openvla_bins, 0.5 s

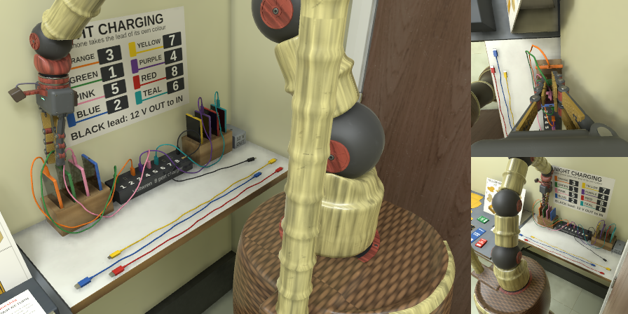R -433 -1 982, -13 90 41, -72 -37 59, 11. Base. Camera 695, 0 -86 -51

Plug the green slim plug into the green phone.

127 130 130 128 128 128 11 128 128 128
